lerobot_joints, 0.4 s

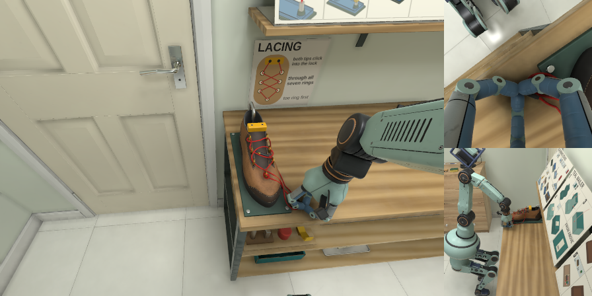R joints 14 -8 127 16 52 -50, 324 -32 820, 0 17 -99, 90 44 7, 1, tips 0 -7 131, 9 4 132, -9 4 132. Torso joints 60. Base. Head -5 46. Camera 91 203 1305, 70 -6 -72, -8 -100 0
{"j1.pos": 14.0, "j2.pos": -8.1, "j3.pos": 126.6, "j4.pos": 16.0, "j5.pos": 51.9, "j6.pos": -50.2, "grip.pos": 1, "thumb_x.pos": 0.0, "thumb_y.pos": -7.1, "thumb_z.pos": 131.4, "index_x.pos": 8.5, "index_y.pos": 3.7, "index_z.pos": 132.3, "middle_x.pos": -8.6, "middle_y.pos": 4.4, "middle_z.pos": 132.1, "t1.pos": 60.2, "forward.pos": 0.0, "left.pos": 0.0, "turn_left.pos": 0.0, "pan.pos": -4.7, "tilt.pos": 45.8}

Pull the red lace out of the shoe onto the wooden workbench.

{"j1.pos": 14.0, "j2.pos": -8.0, "j3.pos": 126.6, "j4.pos": 16.1, "j5.pos": 51.8, "j6.pos": -50.3, "grip.pos": 0, "thumb_x.pos": 0.0, "thumb_y.pos": -5.2, "thumb_z.pos": 130.0, "index_x.pos": 3.6, "index_y.pos": 2.1, "index_z.pos": 129.4, "middle_x.pos": -3.6, "middle_y.pos": 2.6, "middle_z.pos": 129.2, "t1.pos": 60.2, "forward.pos": 0.1, "left.pos": 0.0, "turn_left.pos": 0.0, "pan.pos": -4.9, "tilt.pos": 45.8}
